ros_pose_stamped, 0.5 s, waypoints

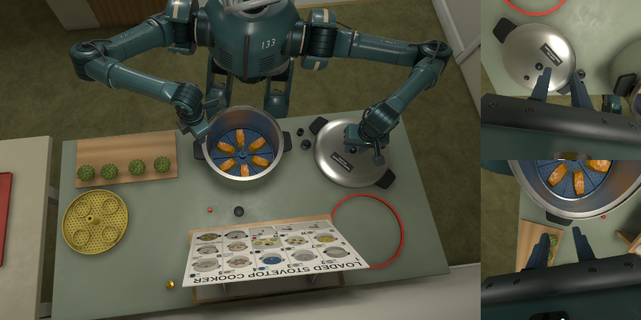R 385 -115 1039, 1 0 -100, 72 70 1, 38. L 360 361 1020, 0 -1 -100, 1 -100 1, 32. Base. Camera 777 60 1962, -34 -4 -94, -13 99 1
right_pose: {position: {x: 0.3845, y: -0.1150, z: 1.0394}, orientation: {x: 0.389, y: 0.921, z: 0.002, w: 0.002}}
right_gripper: {position: 0.0380}
left_pose: {position: {x: 0.3595, y: 0.3607, z: 1.0200}, orientation: {x: 1.000, y: 0.004, z: 0.000, w: 0.004}}
left_gripper: {position: 0.0316}
base: {forward: 0.0000, left: 0.0000, turn_left: 0.000}

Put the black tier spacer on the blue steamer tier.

right_pose: {position: {x: 0.3636, y: -0.3235, z: 1.0268}, orientation: {x: 0.389, y: 0.921, z: -0.003, w: 0.001}}
left_pose: {position: {x: 0.3593, y: 0.3605, z: 1.0202}, orientation: {x: 1.000, y: 0.004, z: 0.000, w: 0.004}}
base: {forward: 0.0000, left: 0.0002, turn_left: 0.000}
